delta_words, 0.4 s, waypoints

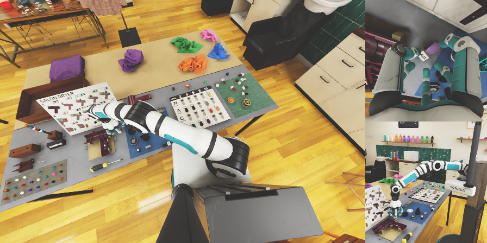R -482 847 343, 0 100 0, 98 0 -19, 43, tips 0 -31 146, 52 -17 146, 16 23 147, -16 23 147, -33 -11 147. Base. Camera 1687, 0 90 43, 100 0 0

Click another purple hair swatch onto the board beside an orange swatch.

R right 1 down 19 away 1 cw 1 close 1t500500500i500500500m500501500r500500500l500500500
